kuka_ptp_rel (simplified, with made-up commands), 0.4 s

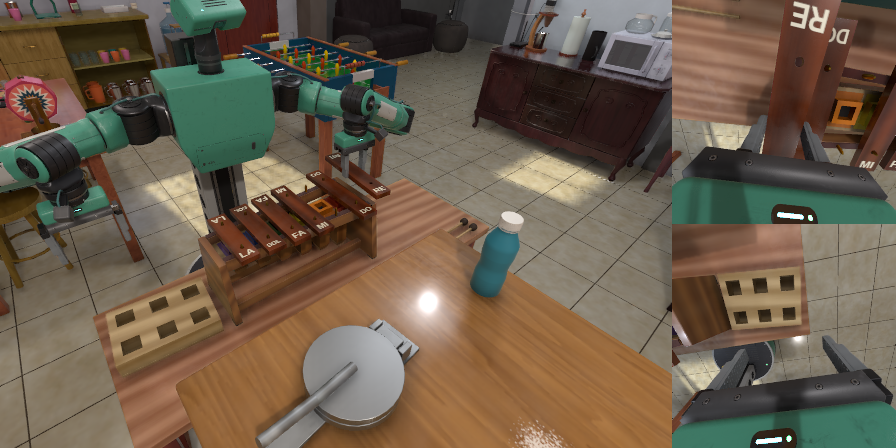R joints 79 74 -59 112 -85 110 -147, 488 -431 279, 0 0 -100, 9 -100 0, 110. L joints 75 48 -54 118 92 -117 68, 496 238 265, 0 0 -100, 1 -100 0, 48. Torso joints 552. Base. Camera 1243 -332 800, -65 44 -62, 55 83 2

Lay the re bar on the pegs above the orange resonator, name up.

R: PTP_REL {A1 -0.05, A2 0.06, A3 -0.01, A4 -0.04, A5 -0.01, A6 -0.06, A7 -0.10}
R: GRIP(110.0)
L: PTP_REL {A1 2.19, A2 -7.68, A3 -2.85, A4 -1.29, A5 -0.32, A6 0.00, A7 9.04}
L: GRIP(38.4)
